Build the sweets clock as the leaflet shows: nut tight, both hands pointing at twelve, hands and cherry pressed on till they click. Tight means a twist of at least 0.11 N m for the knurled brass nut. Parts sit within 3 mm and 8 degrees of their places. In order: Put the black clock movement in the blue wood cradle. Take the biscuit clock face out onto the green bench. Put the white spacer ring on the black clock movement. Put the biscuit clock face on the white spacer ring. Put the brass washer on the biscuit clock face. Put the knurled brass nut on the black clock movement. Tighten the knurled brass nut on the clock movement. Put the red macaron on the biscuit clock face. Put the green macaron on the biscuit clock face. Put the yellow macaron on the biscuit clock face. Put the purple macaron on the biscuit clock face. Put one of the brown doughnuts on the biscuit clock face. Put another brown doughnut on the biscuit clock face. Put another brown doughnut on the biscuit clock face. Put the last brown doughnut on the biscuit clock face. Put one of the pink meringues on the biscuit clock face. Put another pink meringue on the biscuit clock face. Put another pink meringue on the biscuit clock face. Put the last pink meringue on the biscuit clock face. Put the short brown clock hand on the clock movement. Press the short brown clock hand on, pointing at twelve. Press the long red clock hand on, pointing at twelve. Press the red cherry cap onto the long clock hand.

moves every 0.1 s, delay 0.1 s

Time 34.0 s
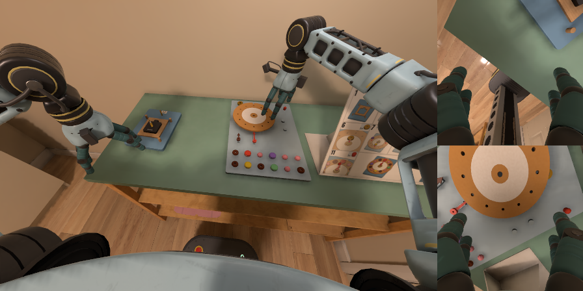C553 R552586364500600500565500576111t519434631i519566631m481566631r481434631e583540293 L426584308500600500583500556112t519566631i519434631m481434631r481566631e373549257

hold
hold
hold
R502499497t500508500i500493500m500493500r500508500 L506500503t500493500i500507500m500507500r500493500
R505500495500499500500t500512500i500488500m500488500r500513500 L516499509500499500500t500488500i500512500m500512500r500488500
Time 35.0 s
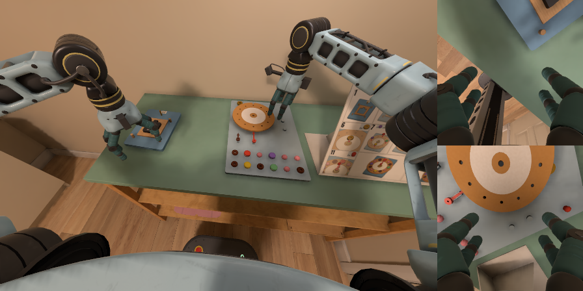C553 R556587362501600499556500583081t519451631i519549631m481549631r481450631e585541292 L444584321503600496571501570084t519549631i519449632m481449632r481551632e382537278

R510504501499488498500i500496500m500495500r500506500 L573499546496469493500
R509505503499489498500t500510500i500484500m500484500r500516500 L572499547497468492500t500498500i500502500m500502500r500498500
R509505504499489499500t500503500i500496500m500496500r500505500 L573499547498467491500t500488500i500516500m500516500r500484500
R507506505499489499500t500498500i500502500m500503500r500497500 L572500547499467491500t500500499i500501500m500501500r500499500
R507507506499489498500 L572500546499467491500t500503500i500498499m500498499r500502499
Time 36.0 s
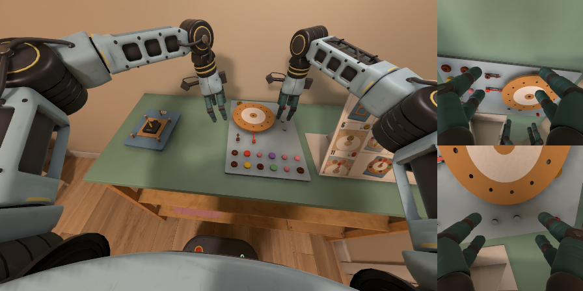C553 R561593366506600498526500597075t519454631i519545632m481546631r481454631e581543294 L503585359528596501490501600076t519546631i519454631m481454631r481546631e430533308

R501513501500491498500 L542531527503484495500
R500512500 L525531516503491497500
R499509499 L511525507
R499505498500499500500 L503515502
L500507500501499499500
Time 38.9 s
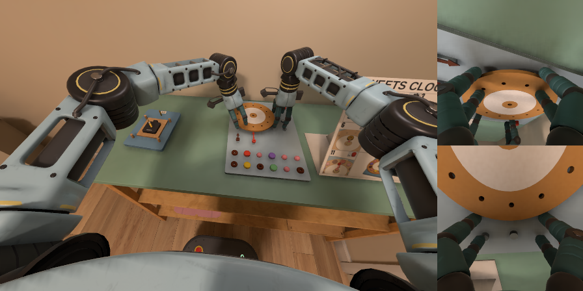C553 R560605367508600498517500598075t519454631i519546632m481546631r481454631e580549295 L517604367531595508476500597076t519546631i519454631m481454631r481546631e444543311

R495499498500502500500 L504499499500498500500
R495498498
R496497499e495496500 L502497499
R497494499i500498500 L502494499e505497499
R497490499 L501490498t499499499i500499500e503494499
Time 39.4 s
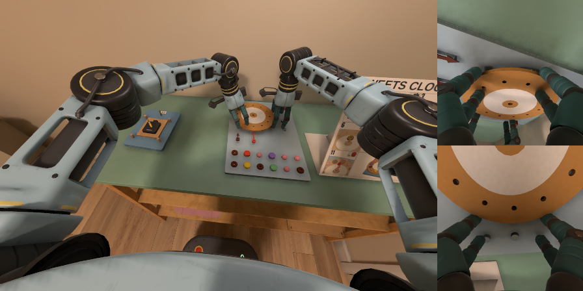C553 R559605367508600498519500598078t518454631i519548631m481546631r481454631e579548295 L518604367531595508474500597076t519547631i519455631m481454631r481546631e445543310

R497486498i500497500 L501486498t499498499
R497482498i500496500 L501483498
R497479498i500495500 L501479499
R497477498i500495500 L501477499t499497500
R497477498t501500499i500495499 L501477498t499497501
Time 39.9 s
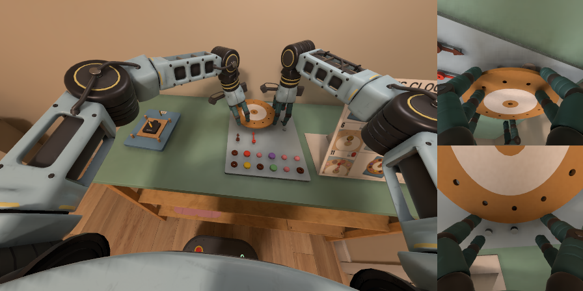C553 R559600367508600498520500598078t518454631i519548631m481546631r481454631e579545295 L518599367531595508474500597077t519547630i519454631m481454631r481546631e445540310

R497478498i500495499 L501479498
R497482498i500494500 L501483498r500501500
R497486498500500500500t501500500 L502487498
L502492498
Lt500497500
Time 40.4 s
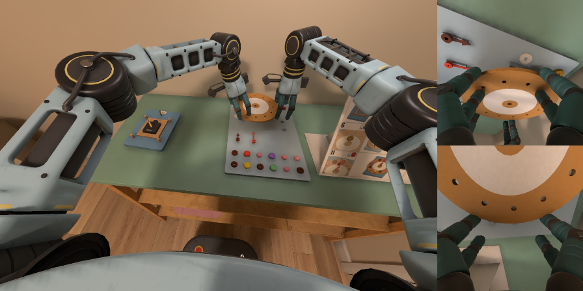C553 R559592367508600498520500598077t518453630i519547630m481546631r481454631e578542295 L518591367531595508474500597077t519547631i519454631m481454631r481546631e445537309

hold
Rt501501501i500494501
Rt501502501 Li500500501
Lt499497501
R496498498i500494500 L500499497
R494498496 L499499496
R490498493i500493500 L495499493
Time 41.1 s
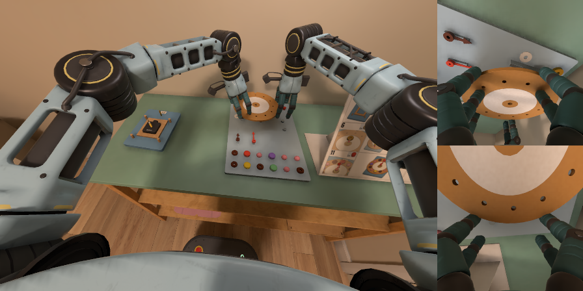C553 R559591367509600498520500598077t519453631i519547631m481546631r481454631e578542295 L518590367530595508474500597077t519547631i519454632m481454631r481546631e445537309

R486499489t501502500 L490499489t499498500m500502500r500498500
R480499485 L485498485t500496500i500506500m500507500r500493500
R475499480500500501500 L480499481t500493500i500511500m500512500r500488500
R472498477t501503500 L476499478m500509500r500490500
R470498475 L474499476t499494500i500508500m500503500r500497500
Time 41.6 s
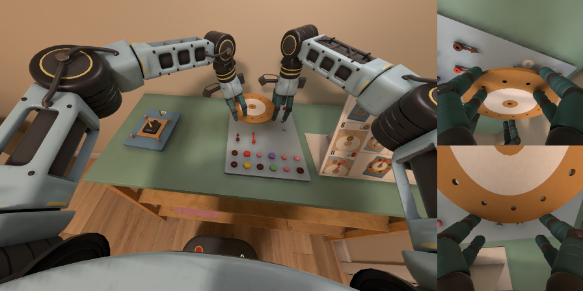C553 R554591363509600498520500598077t519454631i519547631m481546631r481454631e581542293 L513590363530595509474499597075t519546631i519455632m481460631r481541631e437535309

R468499474500500501500i500492501 L473499475t499496500i500505500m500497500r500503500
R468499474500501501500 L472499475t499497500i500503500m500495500r500505500
R467499473 L472499474499501499500t500498500i500502500m500495500r500505500
R467499473 L472499474i500501500m500495500r500504500
R467499473i500491500e497498501 L472499474r500504500
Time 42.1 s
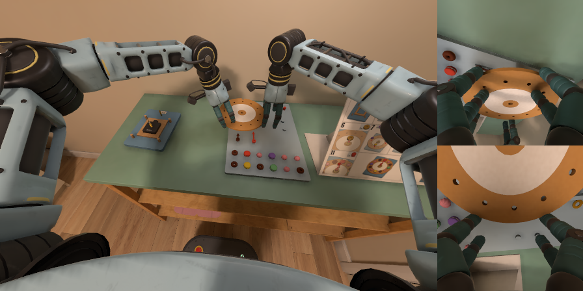C553 R543591353509600499521499598077t519454631i519547631m481546631r481454631e584542292 L502590354531595509474499597075t519547631i519456631m481460631r481540631e421532306

R468499473e496497501 L472499475t499498500i500500499m500497500
R468499473500501501500e493496502 L472499475500501500500e470497485
R468499473t501502500 L472500475e470498483
R467499473i500491500 L472500474499501500500m500499500r500501500
R467499473i500490500 L472499474i500500501
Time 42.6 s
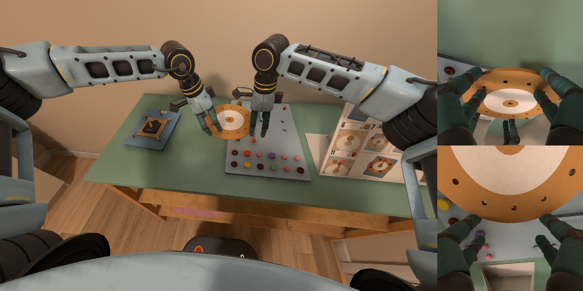C553 R530591342508600499522499597076t519454631i519547631m481546631r481454631e583540293 L488590343531595509476499597076t519547631i519455630m481456631r481544631e404530298

R468499473 L472499475499501500500m500499500r500501500
R468499473499501500500t500502500 L472500474
R468499473 L472500475
R468499473 L473499474
R468499473500500501500 L473499475499501500500r500501500
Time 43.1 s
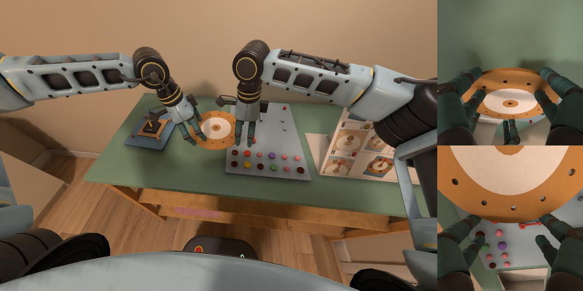C553 R517591332509600498523500597076t518454631i519546631m481546631r481454631e578539294 L476590333531595508477499597076t519547631i519455631m481456631r481544631e392532289

R468499473 L473499475
R468499473500500501500 L473500475
R468499473e481496504 L473500474500501500500
R468500473500500501500e480496504 L473501474
R469502473500500501500e479497504 L473502475
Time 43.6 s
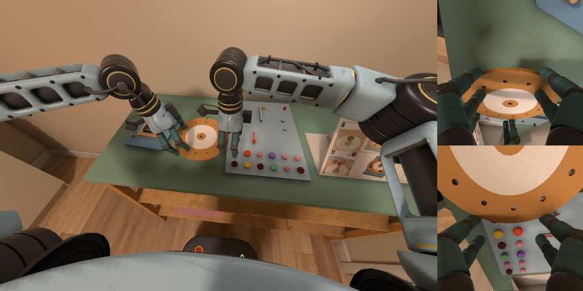C553 R505591322509600498524499597076t518454631i519546631m481546631r481454631e571538296 L464590324531595508478499598076t519547631i519455631m481456631r481545631e381538277

R470506474 L474506476
R471511475500500501500i500490500 L476511477499501500500
R475515479t501503500 L480516480
R481519484 L485520485
R488518489 L492519489
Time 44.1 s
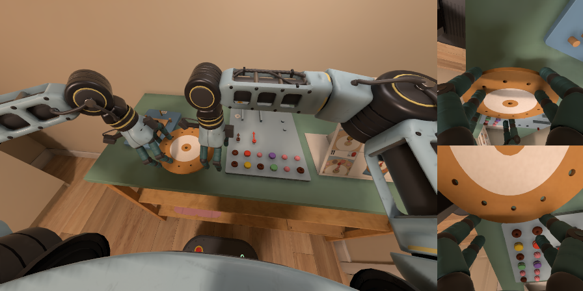C553 R494595313509600498525499597076t518454631i519546631m481546631r481454631e564540298 L453594315532595507479500598076t519547631i519455631m481456631r481545631e374546265

R493515493 L497515493
R496509496 L500510496
R497505497500500501500
hold
hold
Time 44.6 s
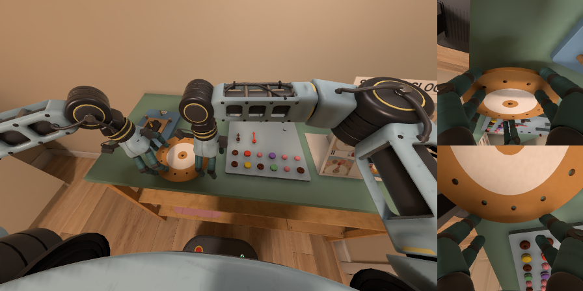C553 R492600311509600498525500597076t519454631i519546631m481546631r481454631e563542298 L451599313531595507479500598076t519547631i519455631m481456631r481545631e374548262

hold
hold
R499501499 L503502498
R500504499500499501500 L504506497500499499500
R500509499 L504510497
R499512499 L504513498
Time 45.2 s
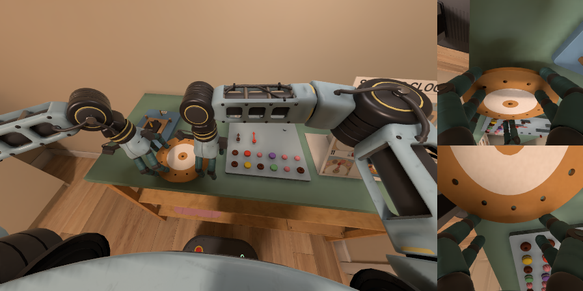C553 R492601311508600498525500597076t519454631i519546631m481546631r481454631e563542298 L451600313531595507479500598076t519547631i519455631m481456631r481545631e374548262

R499514498500499500500i500489500 L503515498
R499515498 L503515498
R498514498 L503514498
R498512499 L503512499
R498509499 L503509499
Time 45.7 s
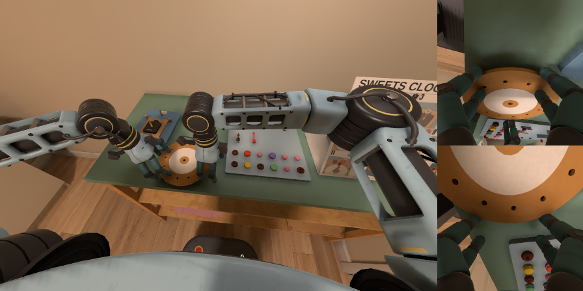C553 R492608311509600498525500597076t519454631i519546631m481546631r481454631e563546299 L451607313532595507478500598076t519547631i519455631m481456631r481545631e374549262

R499507499 L503507499
R499505498 L503505498
L503504499
hold
R498500499
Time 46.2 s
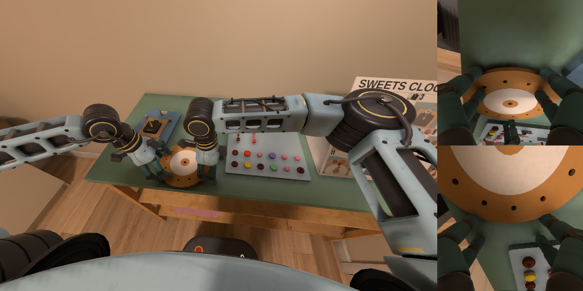C553 R493610310509600498525500597076t519454631i519546631m481546631r481454631e563547299 L451609313532595507478500598076t519547631i519455631m481456631r481545631e374550263

hold
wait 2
R501499498t500501501i500491501m500502500r500498500 L500499498t500499500m500499500
R503499497 L498499497i500499500r500501500
R506499497i500492501 L496500497t499500500m500498500r500502500
R508498497t500501500 L494499497t500501500i500498500m500497500r500503500
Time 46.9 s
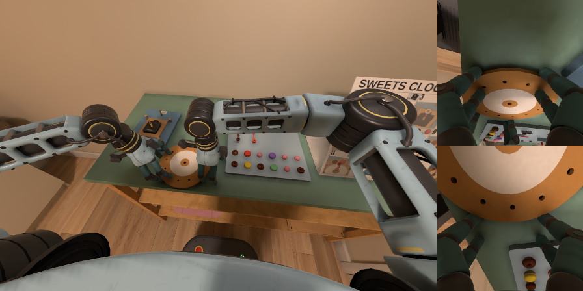C553 R493610310509600498524500597072t519454632i519542632m481547631r481453631e564547299 L450609312532595507478500598076t519546631i519454631m481455631r481546631e373550261

R508497497t500499500i500497500 L493497497
R507494498i500502500 L494494497i500498500
R505490498i500507500e503493499 L496490498i500499500
R503485499t500499499i500508499e501491499 L498485498
R502481499e500490499 L500480499
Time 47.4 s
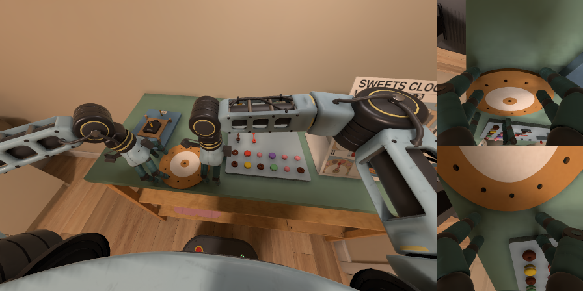C553 R495607310508600498524500597075t519453632i519544632m481548631r481453631e566545298 L448607312532594507478500598079t519547631i519452631m481453631r481548631e372551258

R502478499e500490499 L501478499
R501483499e500492499 L501483499
hold
hold
hold
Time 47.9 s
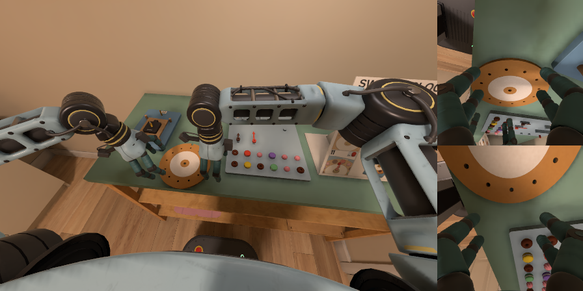C553 R495601310508600498524500597079t519452631i519547631m481548631r481453631e566542298 L448601312532594507478500598079t519547631i519452631m481453631r481548631e372551258

R501499499
hold
hold
hold
R502500500 L502499499
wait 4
R501489499t500508493i500490489m500491491r500510490 L501491499
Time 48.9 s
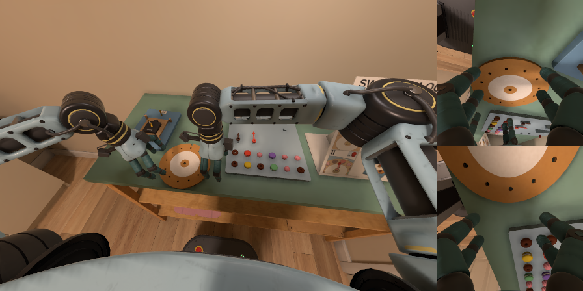C553 R496602310509600498524500597079t519452631i519547631m481548631r481453631e566542298 L448601312532594507478500598079t519547631i519452631m481453631r481548631e372550259

R501479499t500515485i500487486m500489487r500513486 L500481499500501501500
R501472499t500517483i500483483m500483483r500517483 L492467498500507505500
R501473498t500512487i500487487m500486486r500513487 L482458496499514509500
R501481499i500491490m500490489r500509490 L470462494499524516500
Rt500503497i500497496m500496496r500503496 L462471492500530520500
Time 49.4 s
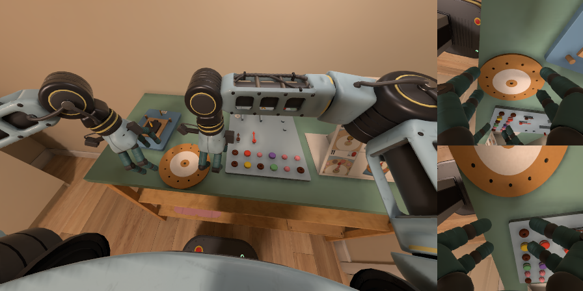C553 R496593310508600498524500597038t519473612i519527612m481528613r481473613e567538297 L443589311524597503491499600079t519547631i519452631m481452631r481548631e373548260

Rt500502497i500498497m500498497r500502497 L459482492501531521500
Rt500502499i500498499m500498499r500502499 L462489492501528519500
Rt500505498i500493497m500493497r500507497 L469495493501520514500
Rt500500499i500500499m500500499r500500499 L477497494501512509500
Rt500499500i500501500 L486499496
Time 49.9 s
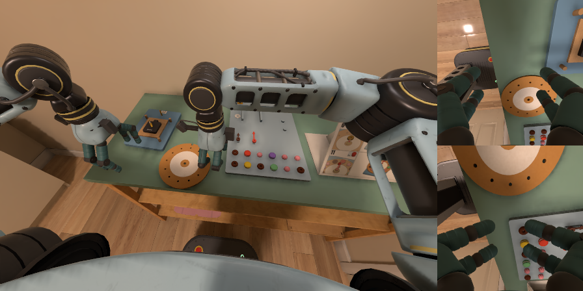C553 R496592310508600498524500597029t519477609i519522609m481523609r481477609e567538297 L428584308503600500526499597079t519547631i519452631m481452631r481548631e372548258

Ri500503501
L498500499500501502500
hold
hold
hold
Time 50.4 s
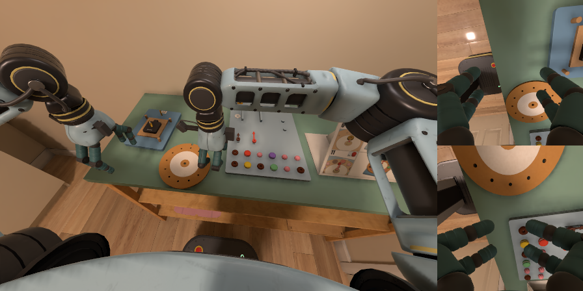C553 R496592310509600498524500597034t519475610i519525609m481525609r481475609e567538297 L426584308500600500528500596079t519547631i519452631m481452631r481548631e372549258

B499504504
B498515514
B496529527
B494540537
B493542540
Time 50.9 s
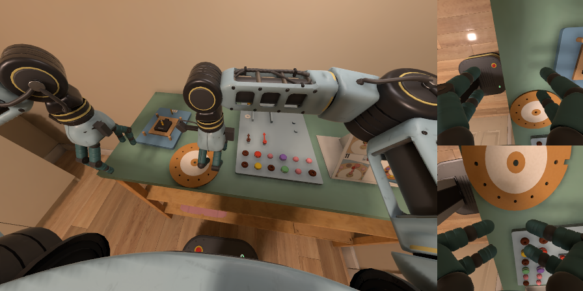C553 R495592310508600498524500597034t519475610i519525609m481525609r481475609e565538297 L426584308499600500528500596079t519547631i519452631m481452631r481548631e371549257

B494537534
B496525523
B498512511
B499511511
B500523521
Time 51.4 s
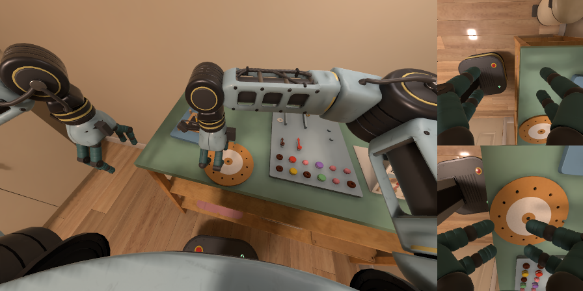C553 R497592310509600498524500597034t519475610i519525609m481525609r481475609e569538297 L427584308500600500528500596079t519547631i519452631m481452631r481548631e374548259

B500536533
B499543538
B499541536
B499531528
B500516515
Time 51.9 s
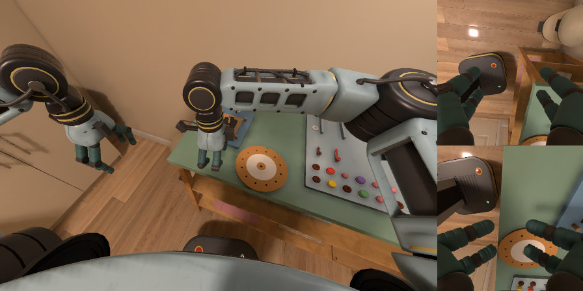C553 R496592310509600498524500597034t519475610i519525609m481525609r481475609e571538296 L427585308501600500528500596079t519547631i519452631m481452631r481548631e377549258

hold
hold
hold
hold
hold
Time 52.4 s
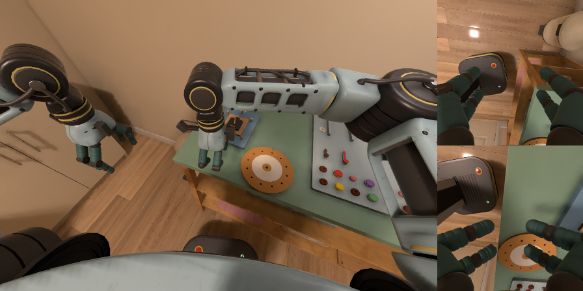C553 R496592310508600498524500597034t519475610i519525609m481525609r481475609e566538297 L426584308500600500528500596079t519547631i519452631m481452631r481548631e372549258

hold
hold
hold
hold
hold
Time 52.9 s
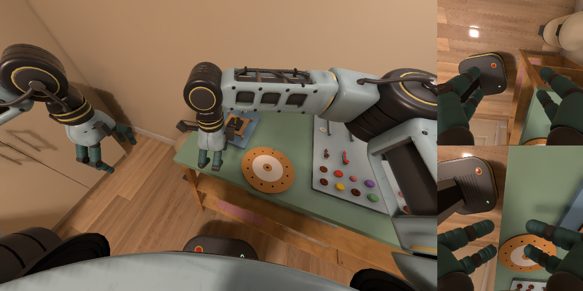C553 R496592310508600498524500597034t519475610i519525609m481525609r481475609e566538297 L426584308500600500528500596079t519547631i519452631m481452631r481548631e372549258

R509500502500499500500
R519500506500497500500
R534499513500492500500
R544499518500485500500
R548499521500478500500
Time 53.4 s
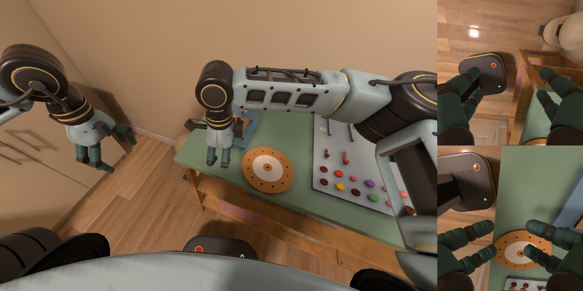C553 R505592313508600499516500599034t519475610i519525609m481525609r481475609e574539296 L426584308500600500528500596079t519547631i519452631m481452631r481548631e372549258

R547500521500473499500
R544500521500470499500
R541499520500468499500
R539499520500467499500e525501488
R538499519501467499500
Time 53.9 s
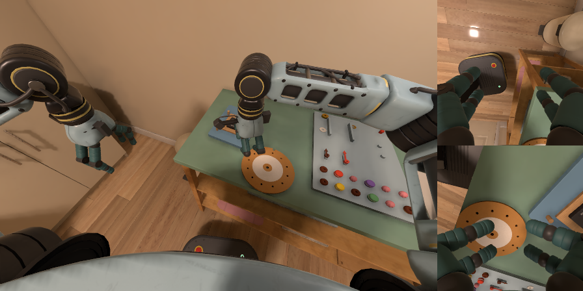C553 R522592323508600502475500597034t519475610i519525609m481525609r481475609e588541291 L426584308500600500528500596079t519547631i519452631m481452631r481548631e372549257

R537500519501468499500
R537500519501468499500
R536500519500468499500
R536499518500468499500
R535499517500468500500
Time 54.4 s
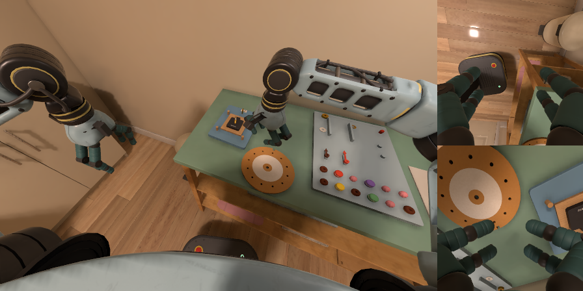C553 R537592331507600506434500575034t519475610i519525609m481525609r481475609e597543286 L426584308500600500528500596079t519547631i519452631m481452631r481548631e372549257

R534499517501469500500
R534499517501469500500
R534500516501469499500e514502488
R533500516501469499500e512500489
R533500516501469499500
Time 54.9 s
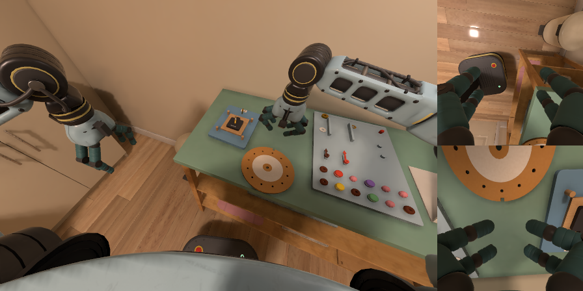C553 R551592338503600509408500539034t519475610i519525609m481525609r481475609e604544280 L426584308500600500528500596079t519547631i519452631m481452631r481548631e372549257

R532499515501469499500
R532499514501469500500
R532499514501469500500
R532500513500469500500
R532500513500469499500
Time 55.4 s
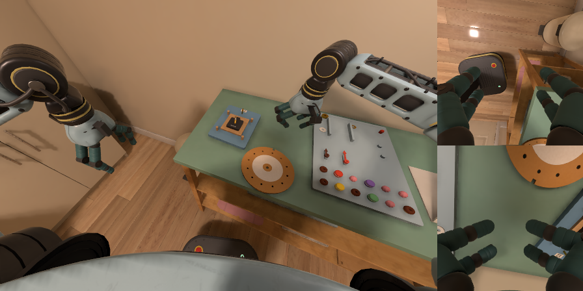C553 R564592345499599510400499496034t519475610i519525609m481525609r481475609e607546276 L426584308500600500528500596079t519547631i519452631m481452631r481548631e372549257

R532500512501470499500
R531499512501470500500
R531499511501470500500
R531500511501470500500e501500499
R532500510501470500500e500498500
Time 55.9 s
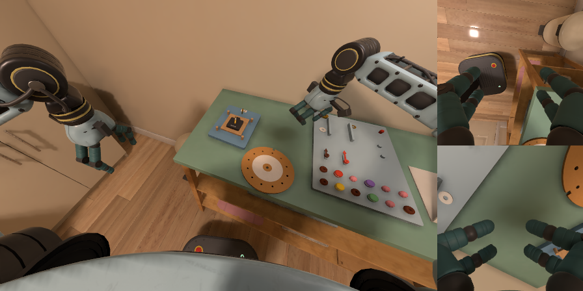C553 R576592350494599509411499454034t519475610i519525610m481525609r481475609e609547275 L426584308500600500528500596079t519547631i519452631m481452631r481548631e372549257

R532501510501471500500
R531501509501471500500
R532504509501471500500
R532507509501471500500
R532512509501473499500
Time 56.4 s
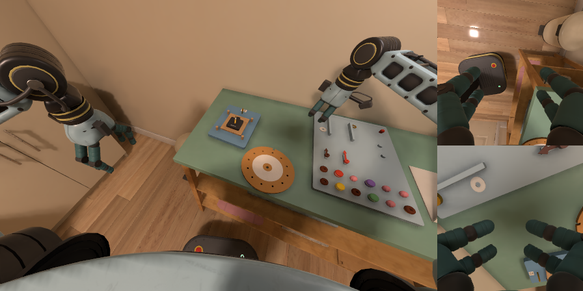C553 R589593354490599506438499422034t519475610i519525610m481525609r481475609e608547276 L426584308500600500528500596079t519547631i519452631m481452631r481548631e372549258

R532517509501475499500
R528525508501481499500
R522532506501486500500
R514531504501492500500
R507525501
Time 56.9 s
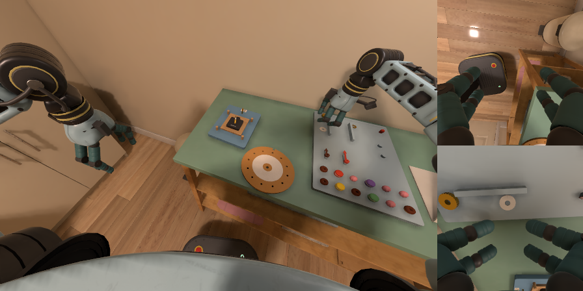C553 R600603358488599504461499408034t519475610i519525610m481525609r481475609e605551279 L426584308500600500528500596079t519547631i519452631m481452631r481548631e372549257

R503515500
hold
R500502499500500499500
hold
hold
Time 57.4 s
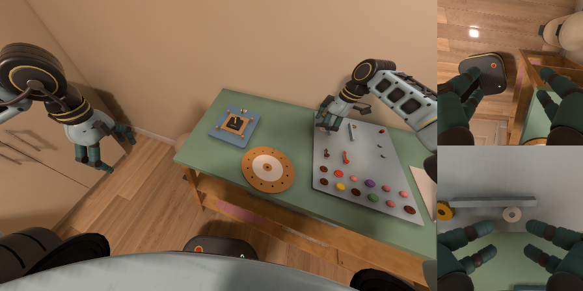C553 R601607358489599504462500408034t519475610i519525610m481525609r481475609e605553279 L426584308500600500528500596079t519547631i519452631m481452631r481548631e372549257

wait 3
R499499499
hold
hold
R498505498
R497510497501499500500
R498513497
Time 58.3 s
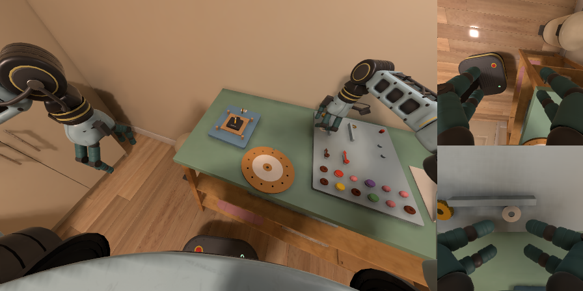C553 R600608358489599504462500408034t519475610i519525610m481525609r481475609e605553279 L426584308500600500528500596079t519547631i519452631m481452631r481548631e372549257

R499512497
R500509498
R500507499
R500504499
hold
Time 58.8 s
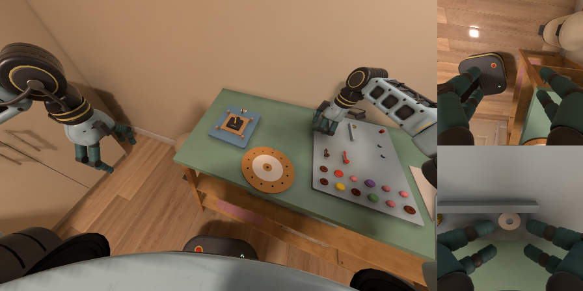C553 R600612358489599505462500407034t519475609i519525609m481525609r481475609e606555278 L426584308500600500528500596079t519547631i519452631m481452631r481548631e372549258

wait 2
Rt500505500i500495500m500495500r500505500
hold
Rt500505500i500495500r500505500
Rt500505500i500495500m500495500r500505500
Rt500505500i500495500m500495500r500505500
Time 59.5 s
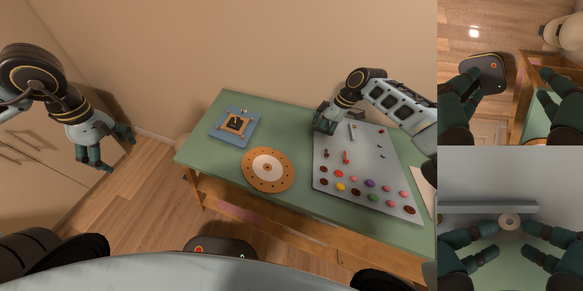C553 R600612358489599505462500407024t519480609i519521609m481521609r481479609e606555278 L426584308500600500528500596079t519547631i519452631m481452631r481548631e372549258

Rt500505501i500495501m500495500r500505500
Rt500504501i500496501m500495500r500505500
Rt500504501i500496501m500495500r500505500
Rt500499500i500501500m500495500r500505500
Rm500495500r500505500
